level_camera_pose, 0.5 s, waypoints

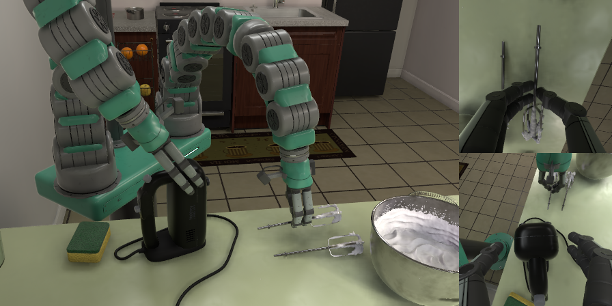R -82 428 730, 49 84 24, 44 0 -90, 104, tips 0 -61 146, 12 60 147, -12 60 147. L 169 569 772, 14 99 -9, -20 12 97, 0, tips 0 8 146, 12 -9 147, -12 -9 147. Camera 612, 1 47 88, 100 -3 0
R480607433549584524544500410104t500500500i500500500m500500500 L542642443514599491480512597000t500500500i500500500m500500500

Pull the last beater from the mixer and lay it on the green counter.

R474585430549584524544500410105t500499500 L542649443514599491481512597000t500482491i500514494m500513494
